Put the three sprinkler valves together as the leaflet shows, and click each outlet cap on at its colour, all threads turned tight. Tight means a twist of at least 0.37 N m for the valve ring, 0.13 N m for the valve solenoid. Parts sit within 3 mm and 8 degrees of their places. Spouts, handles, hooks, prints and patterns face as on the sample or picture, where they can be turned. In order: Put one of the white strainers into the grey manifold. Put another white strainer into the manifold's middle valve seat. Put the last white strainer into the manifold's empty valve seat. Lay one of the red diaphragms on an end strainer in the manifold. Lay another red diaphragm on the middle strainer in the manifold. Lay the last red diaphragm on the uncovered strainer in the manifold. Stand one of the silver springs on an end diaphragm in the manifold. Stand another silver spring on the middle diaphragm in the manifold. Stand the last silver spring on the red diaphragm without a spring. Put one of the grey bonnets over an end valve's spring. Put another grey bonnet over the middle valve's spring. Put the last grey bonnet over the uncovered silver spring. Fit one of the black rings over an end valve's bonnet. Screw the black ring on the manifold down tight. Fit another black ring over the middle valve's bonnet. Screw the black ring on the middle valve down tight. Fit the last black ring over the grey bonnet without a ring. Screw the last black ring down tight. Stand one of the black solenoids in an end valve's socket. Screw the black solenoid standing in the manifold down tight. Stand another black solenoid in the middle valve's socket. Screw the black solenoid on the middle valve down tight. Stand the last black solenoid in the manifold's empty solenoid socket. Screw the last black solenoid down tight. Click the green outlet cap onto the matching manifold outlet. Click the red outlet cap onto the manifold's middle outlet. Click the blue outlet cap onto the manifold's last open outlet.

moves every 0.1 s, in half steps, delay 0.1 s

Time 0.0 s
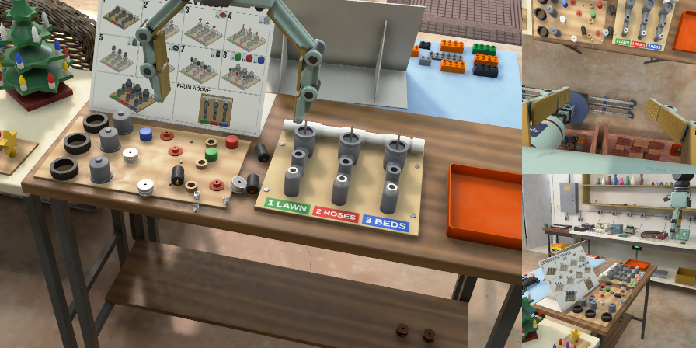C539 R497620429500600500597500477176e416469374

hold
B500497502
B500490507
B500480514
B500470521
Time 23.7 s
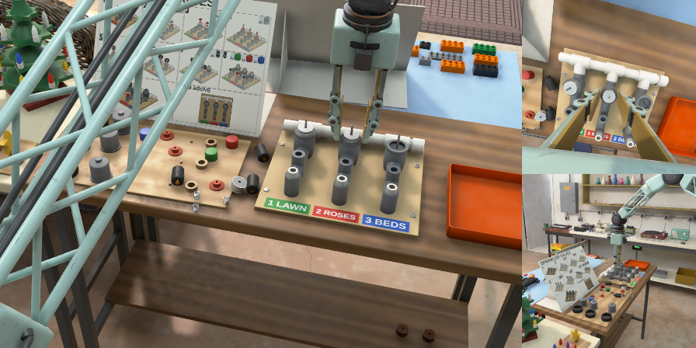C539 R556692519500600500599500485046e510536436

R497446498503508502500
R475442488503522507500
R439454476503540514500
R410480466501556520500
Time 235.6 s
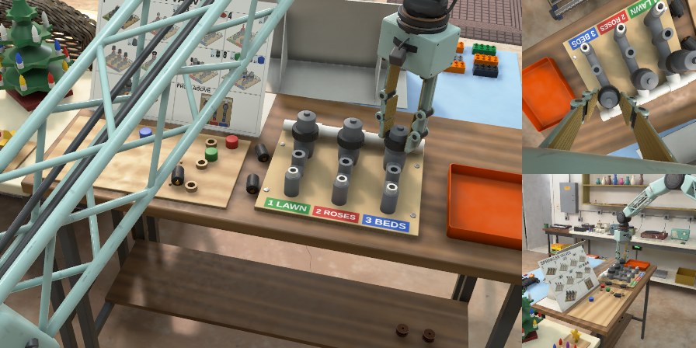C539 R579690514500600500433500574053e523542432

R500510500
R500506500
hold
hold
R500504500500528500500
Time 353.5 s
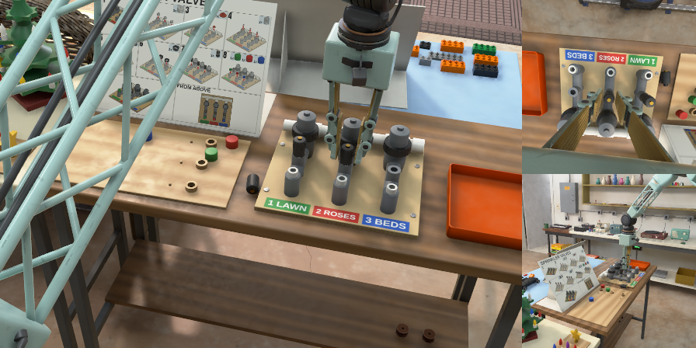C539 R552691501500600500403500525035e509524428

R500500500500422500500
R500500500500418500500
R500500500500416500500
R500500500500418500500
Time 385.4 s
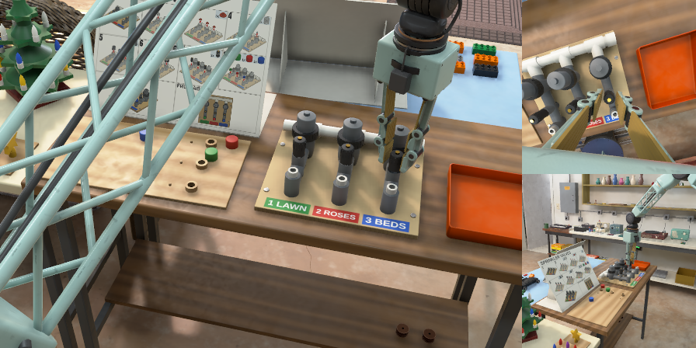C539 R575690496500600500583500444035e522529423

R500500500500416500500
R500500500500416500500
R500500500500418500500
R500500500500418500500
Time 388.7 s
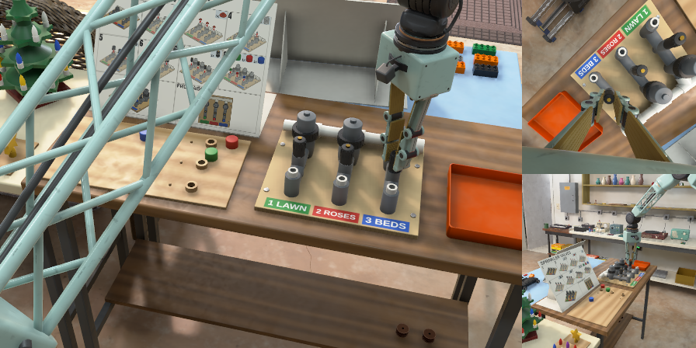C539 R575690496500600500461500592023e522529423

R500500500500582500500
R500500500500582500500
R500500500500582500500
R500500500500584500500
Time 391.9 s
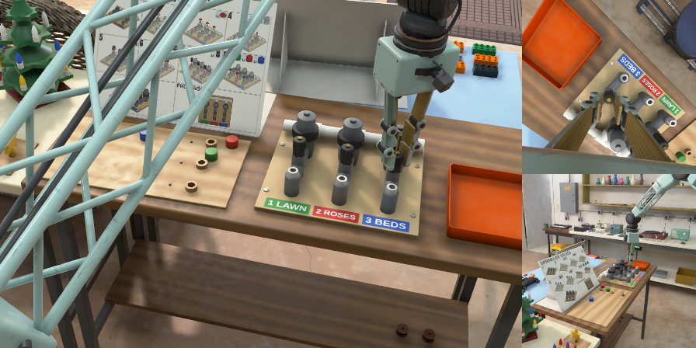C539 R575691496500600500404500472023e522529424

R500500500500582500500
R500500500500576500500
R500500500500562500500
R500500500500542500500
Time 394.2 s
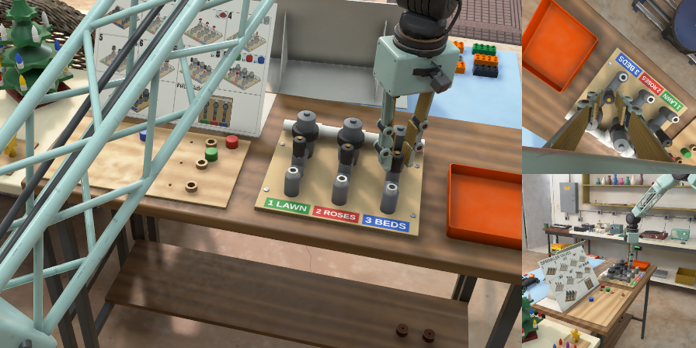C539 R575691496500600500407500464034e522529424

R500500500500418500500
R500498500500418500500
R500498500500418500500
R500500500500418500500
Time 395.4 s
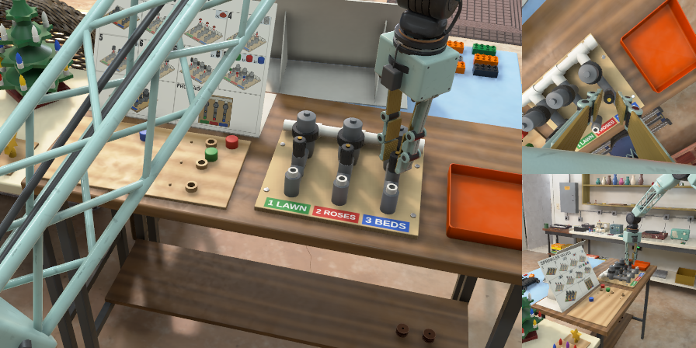C539 R575691496500600500557500418034e522529423

R500500500500418500500
R502500501500418500500
R500500500500418500500
R500500500500416500500
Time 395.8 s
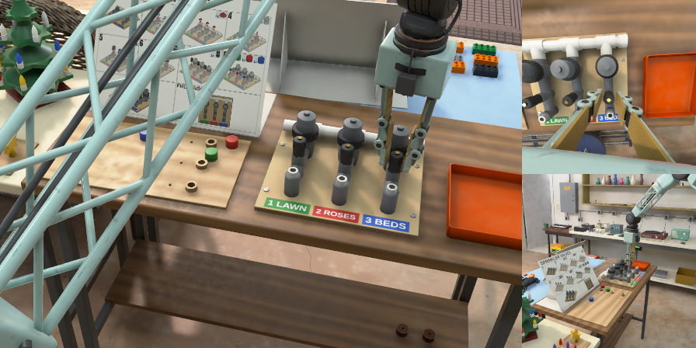C539 R575691496500600500594500465035e522529424

R500500500500418500500
R500500500500418500500
R500500500500418500500
R500498500500418500500
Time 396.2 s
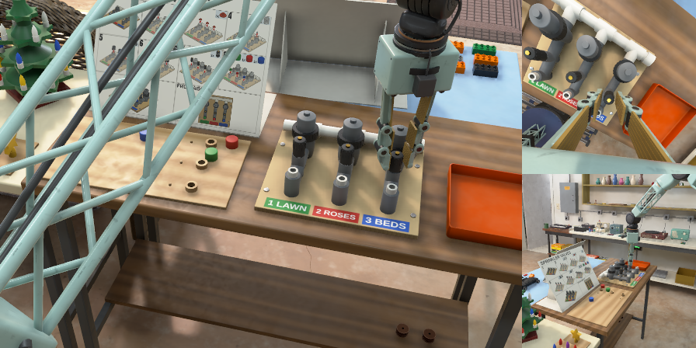C539 R575691496500600500597500524034e522529424

R500500500500418500500
R500500500500418500500
R500500500500418500500
R500500500500418500500
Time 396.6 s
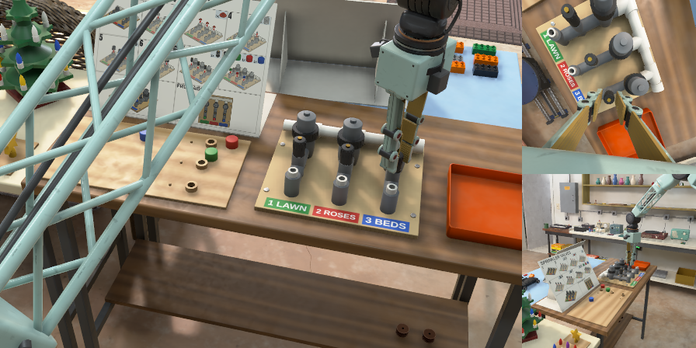C539 R575690496500600500566500575035e522529423

R500500500500418500500
R500500500500418500500
R500500500500418500500
R500500500500418500500
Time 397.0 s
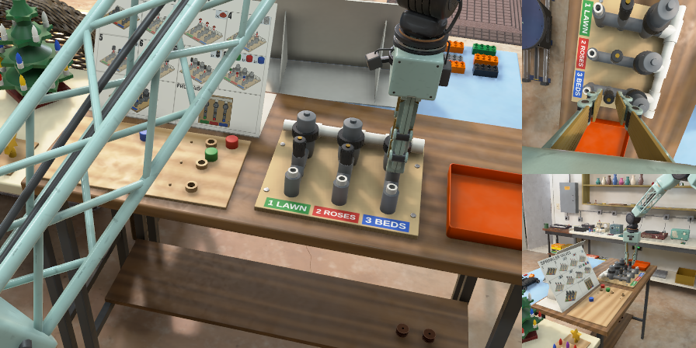C539 R575691496500600500512500599034e522529423

R500500500500418500500
R500500500500418500500
R500500500500424500500
R500500500500438500500
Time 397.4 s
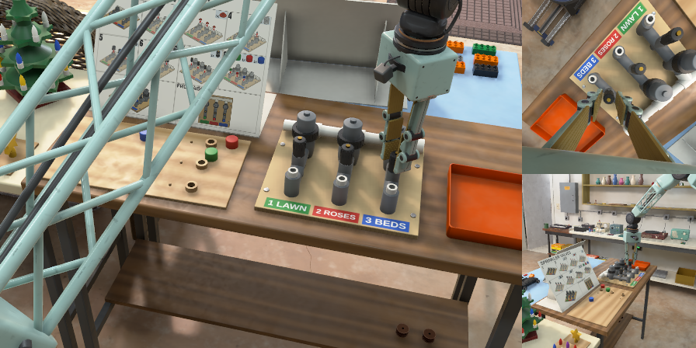C539 R575691496500600500454500589034e522529424

R500500500500458500500
R500500500500480500500
hold
hold
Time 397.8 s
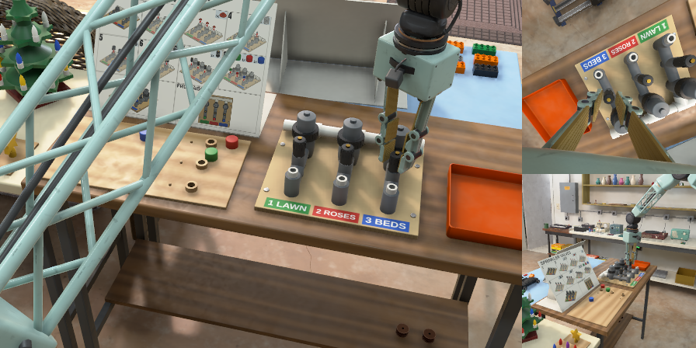C539 R575690496500600500432500574034e522529424

R500500500500502500484
hold
hold
hold
hold
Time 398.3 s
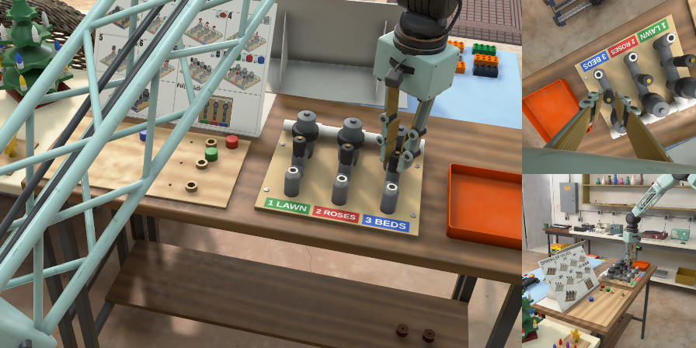C539 R575691496500600500433500574024e522529424

hold
R500500500500504500494
R500500500500530500500
R500500500500558500500
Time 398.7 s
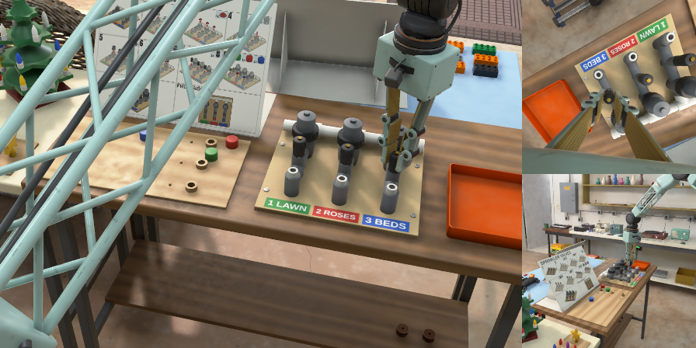C539 R575691496500600500435500576023e522529424

R500500500502576501500
R500500500500580500500
R500500500500584500500
R500500500500584500500
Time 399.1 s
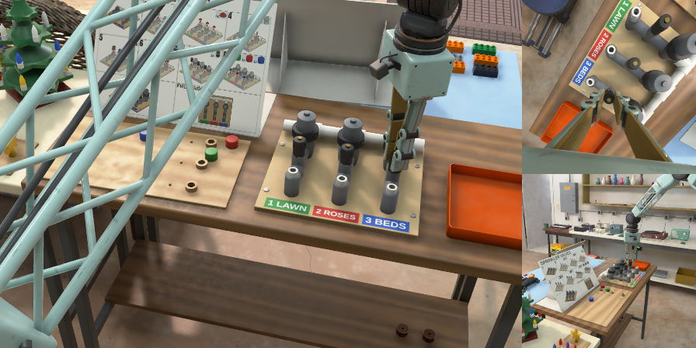C539 R575691496500600500485500599023e522529424

R500500500500584500500
R500500500500584500500
R500500500500582500500
R500500500500584500500
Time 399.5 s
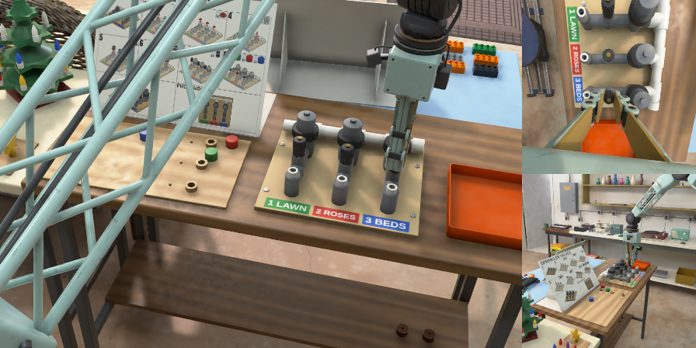C539 R575691496500600500545500589023e522529424

R500500500501584498500
R500500500500584500500
R500500500500582500500
R500500500500582500500
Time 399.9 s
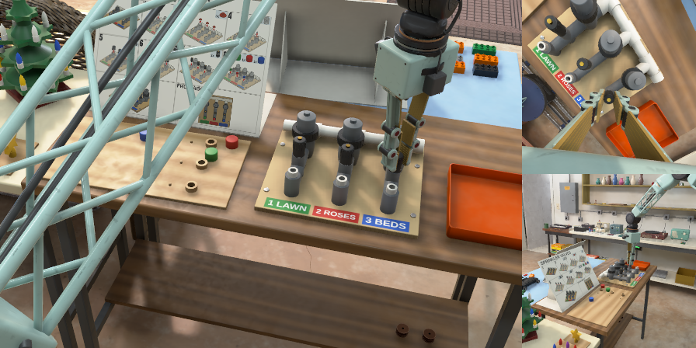C539 R575691496500600500588500547023e522529424

R500500500500584500500
R500500500500584500500
R500500500500584500500
R500500500500584500500
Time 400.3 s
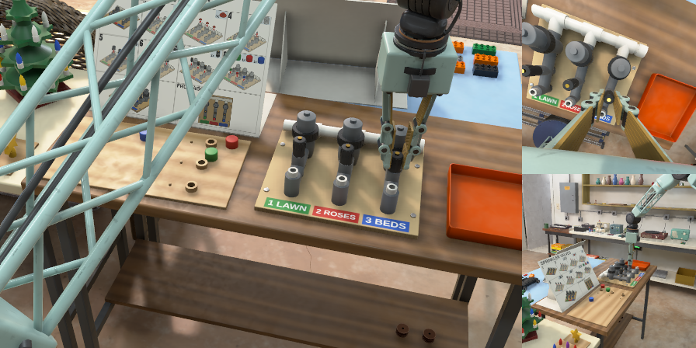C539 R575691496500600500599500489023e522529424

R500500500500584500500
R500500500500584500500
R500500500500584500500
R500500500500582500500
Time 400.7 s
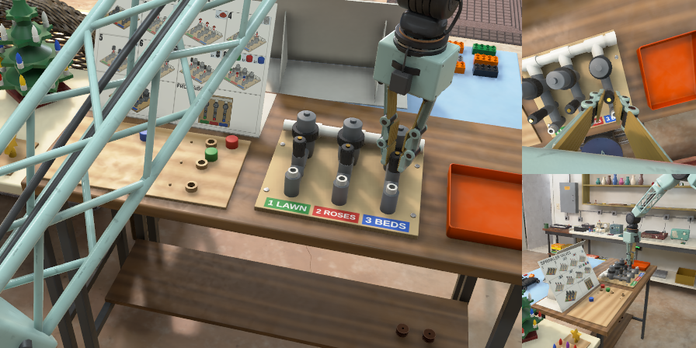C539 R575691496500600500574500433023e522529424

R500500500500582500500
R500500500500584500500
R500500500500584500500
R500500500500584500500
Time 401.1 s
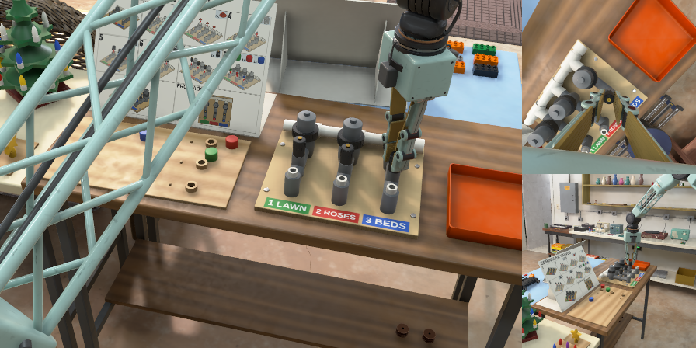C539 R575691496500600500523500403023e522529423

R500500500500584500500
R500500500500584500500
R500500500500582500500
R500500500500582500500
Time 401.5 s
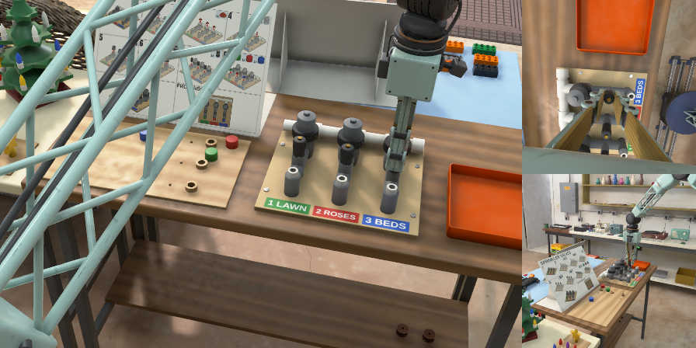C539 R575691496500600500463500407023e522529424

R500500500500584500500
R500500500500586500500
R500500500500586500500
R500500500500586500500
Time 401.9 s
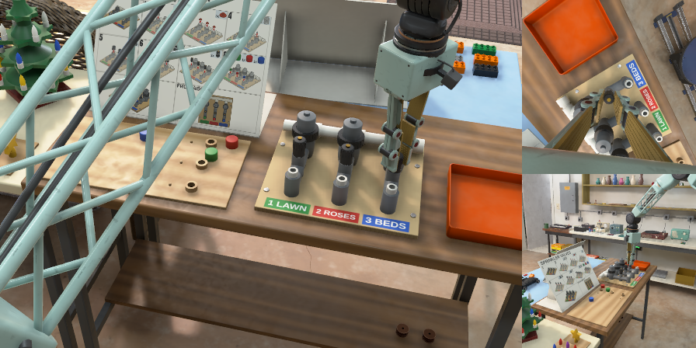C539 R575691496500600500417500445024e522529424

R500500500500580500500
R500500500500570500500
R500500500500562500500
R500500500500558500500
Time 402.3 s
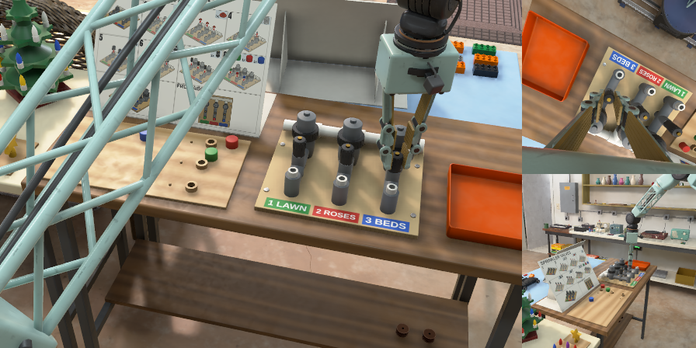C539 R575691496500600500400500496024e522529424

R500500500500558500500
R500500500500560500500
R500502500500548500500
R500500500500524500500
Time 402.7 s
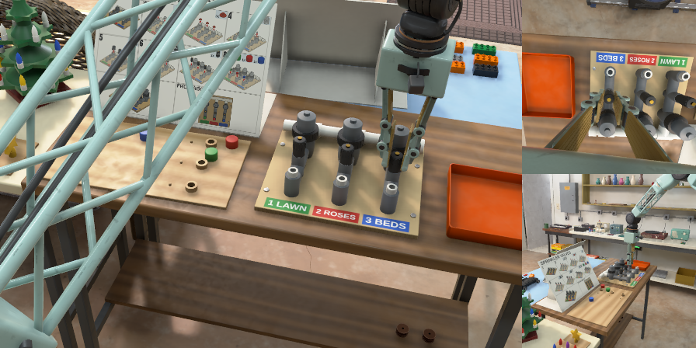C539 R575691496500600500407500536024e522529424

hold
hold
R500500500500502500511
hold
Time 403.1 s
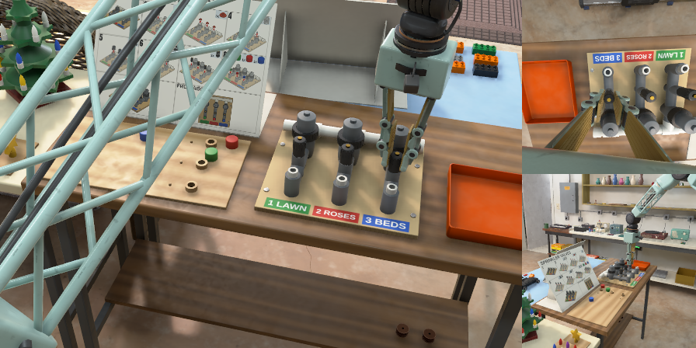C539 R575691496500600500409500541023e522529424

hold
hold
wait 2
R500500500500474500500
R500500500500446500500
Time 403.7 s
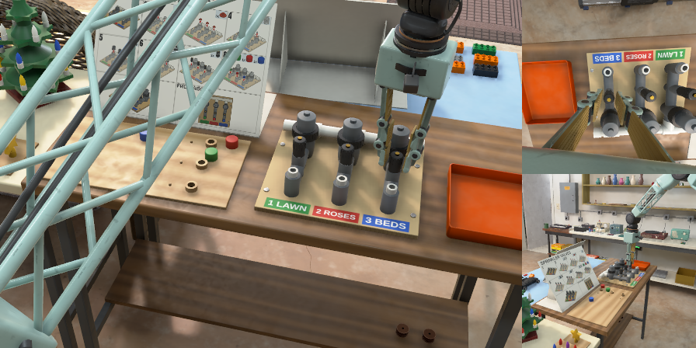C539 R575691496500600500409500542035e522529424

R500500500500426500500
R500500500500420500500
R500500500500418500500
R500500500500418500500
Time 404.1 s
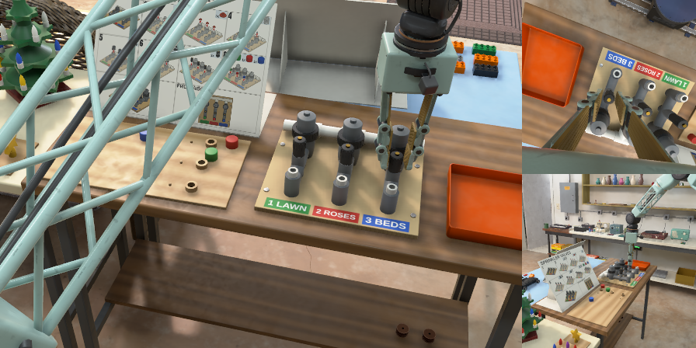C539 R575691496500600500400500496035e522529424

R500500500500416500500
R500500500500418500500
R500500500500424500500
R500500500500438500500
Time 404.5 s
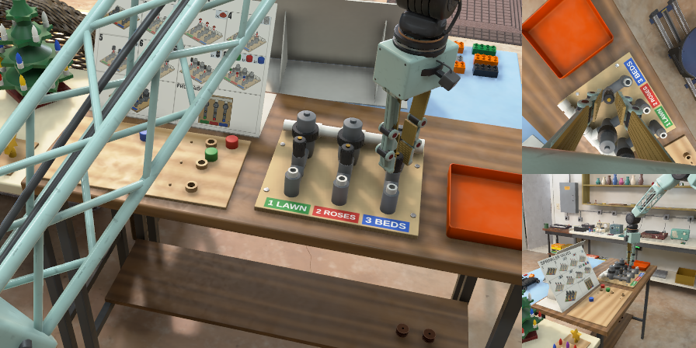C539 R575691496500600500421500439035e522529424

R500500500500458500500
hold
R500500500500496500500
hold
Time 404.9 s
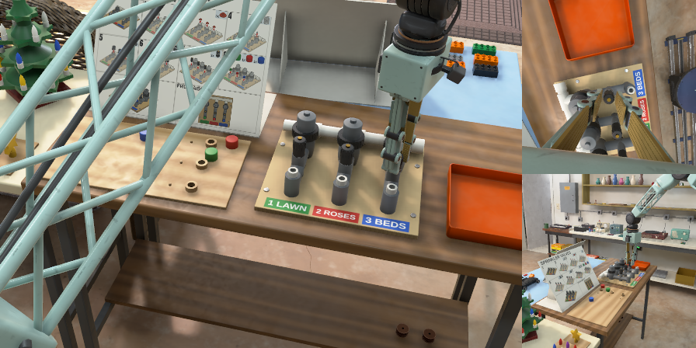C539 R575691496500600500444500417035e522529424

hold
R500500500500500500482
hold
hold
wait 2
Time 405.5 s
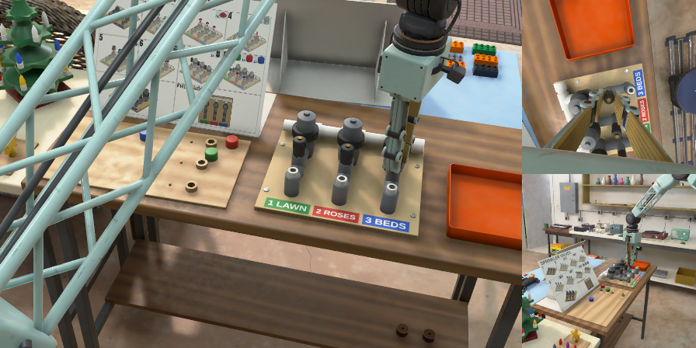C539 R575691496500600500444500417024e522529424

hold
R500500500500504500492
R500500500500512500500
R500500500500526500500
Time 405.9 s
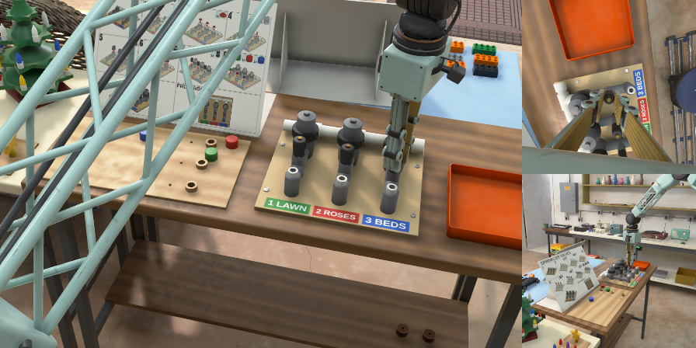C539 R575691496500600500443500418023e522529424

R500500500500542500500
R500500500500554500500
R500500500502558501500
R500500500502560501500
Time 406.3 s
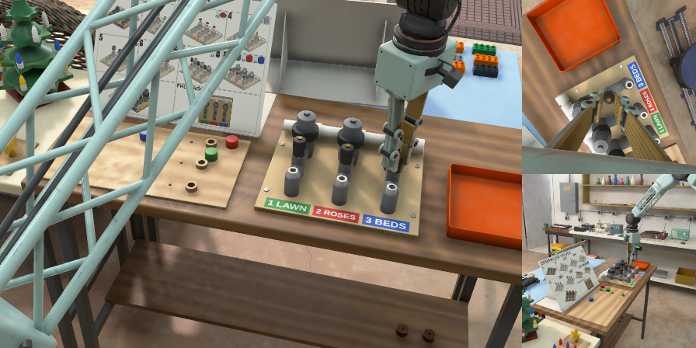C539 R575691496500600500421500438023e522529424

R500500500500560500500
R500500500500548500500
R500500500500526500500
hold
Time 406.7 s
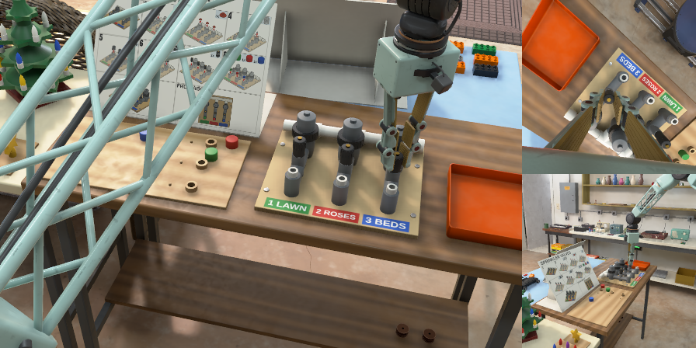C539 R575691496500600500404500471023e522529424

hold
R500500500500502500511
hold
hold
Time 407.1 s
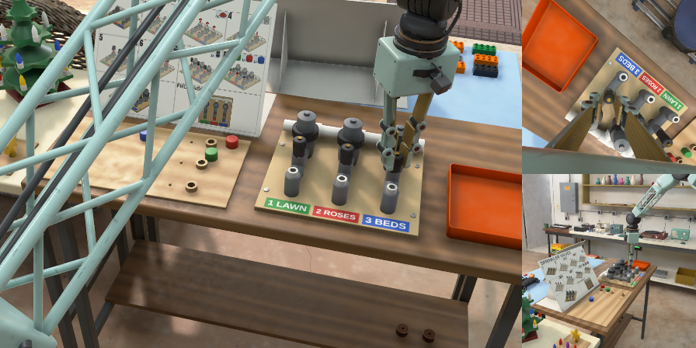C539 R575691496500600500404500472027e522529423

hold
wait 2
R500490500500500500507
R500478500
R500456500
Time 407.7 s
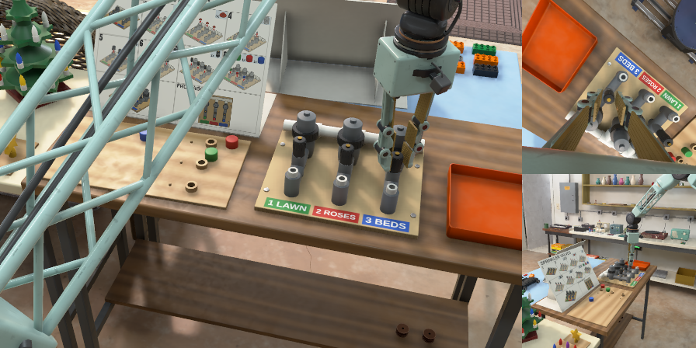C539 R575691496500600500404500472036e522529423

R496444502500498500500
R477446506499484502500
R453458512497468501500
R425474522498452499500
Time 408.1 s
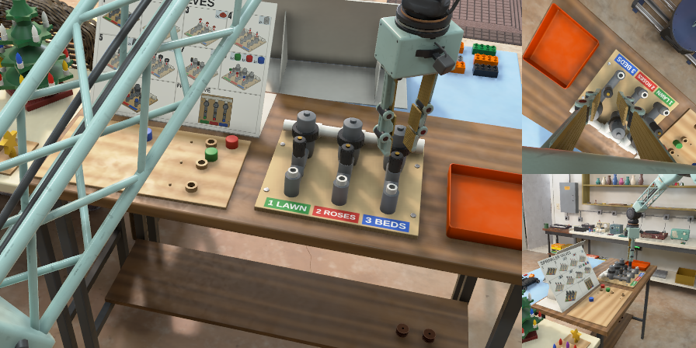C539 R573680496500600501405500468041e519523421

R404486527498440499500
R396496529500432500500
R396502529499428502500
R400502527499428502500
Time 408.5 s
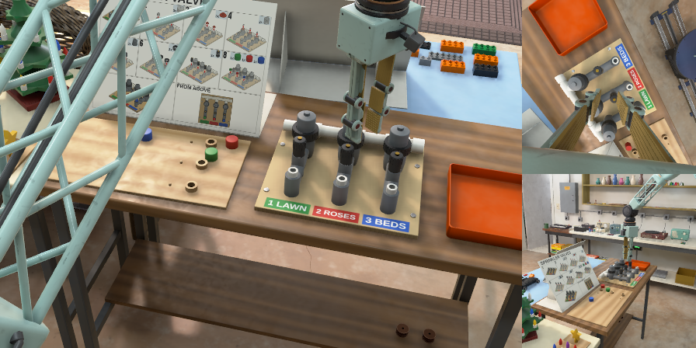C539 R555677502501600500426501433041e508517423

R403502526499428502500
R406502526499428502500
R406506526498428503500
R406512526499428504500
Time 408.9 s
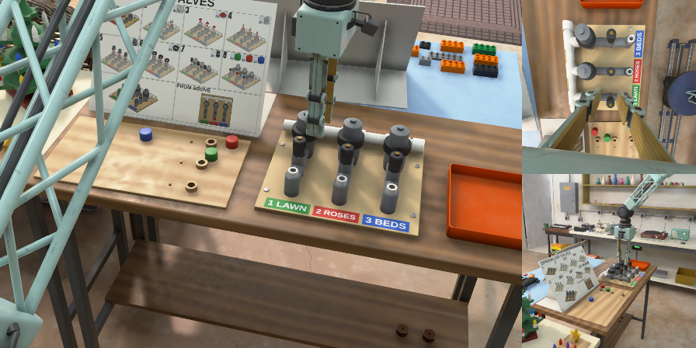C539 R535677507501600500470500405041e496514427

R406516526501426503500
R408524525501428503500
R407530527499428502500
R404536527499428502500
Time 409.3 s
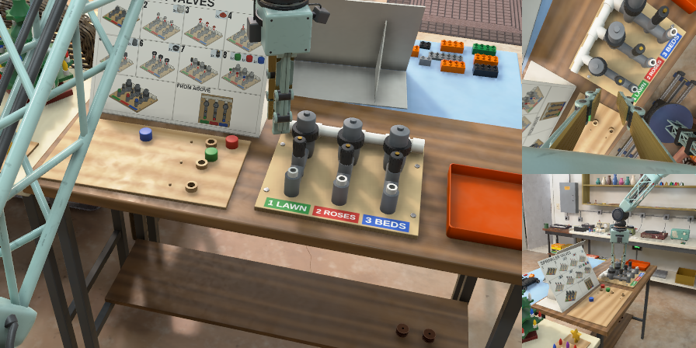C539 R515680512501600500523500403041e485515432

R403538526501428503500
R408538525501434503500
R417542523501444503500
R432540519502456501500
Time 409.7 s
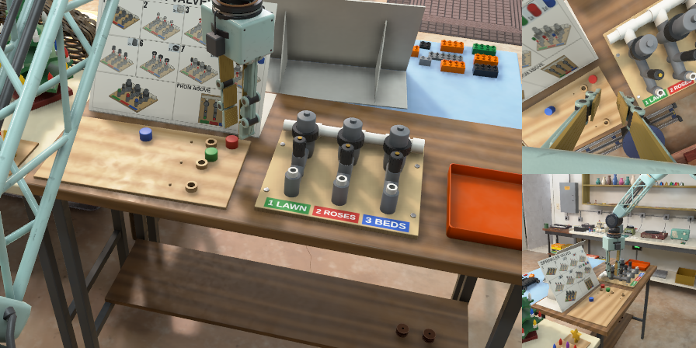C539 R495688518501600499568499427041e474519439

R449538514503470502500
R471530507502486504500
R486524503501496503500
R496512502
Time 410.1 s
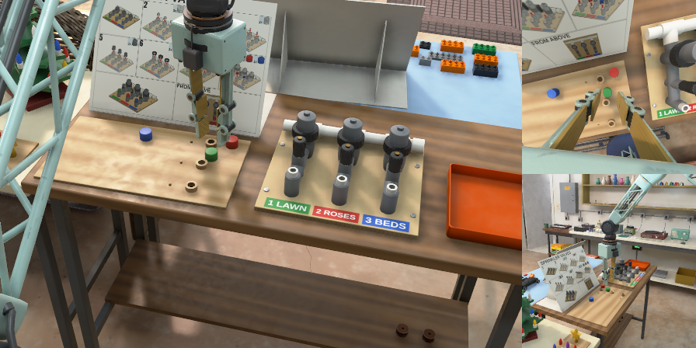C539 R484696521501600499583499445041e468524444

hold
hold
hold
R500512500
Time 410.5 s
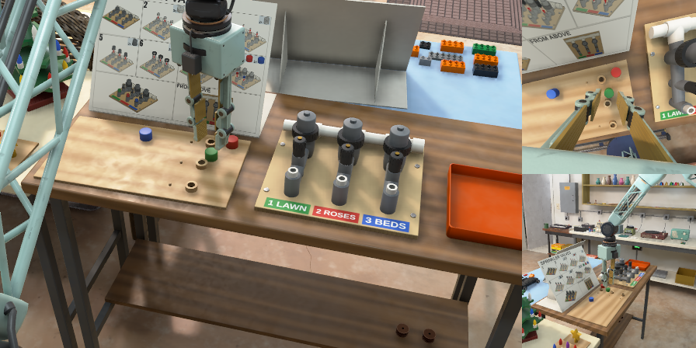C539 R483698521500600500584499445041e468525445

R501526498
R501538498
R500538500
R500532500
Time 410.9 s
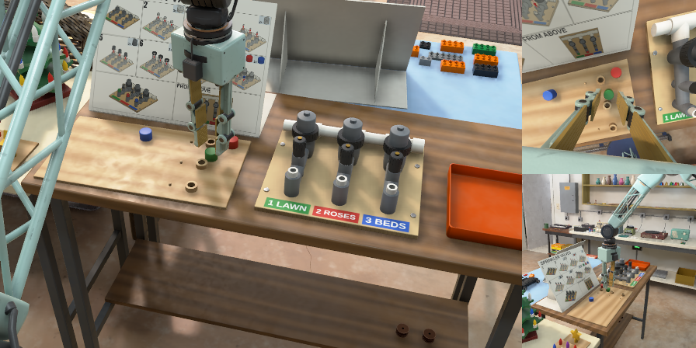C539 R484702521500600499583500445041e468528446

R500522500
hold
hold
hold
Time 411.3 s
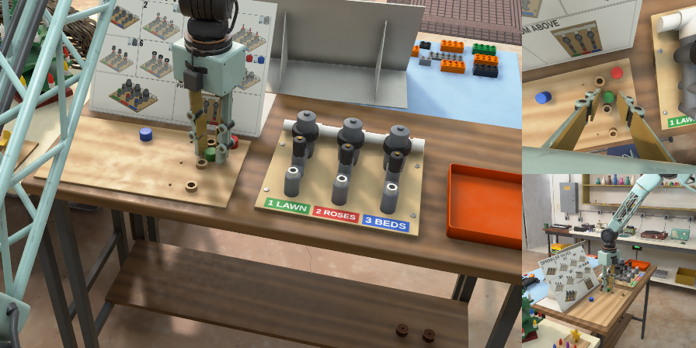C539 R484707521500600500583500445041e469531448

R500500500500500500477
hold
hold
hold
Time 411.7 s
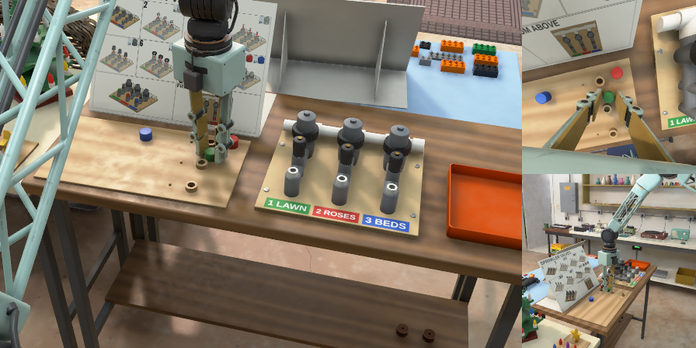C539 R484707521500600500583500445030e469531448

hold
hold
hold
R500500500500500500490
hold
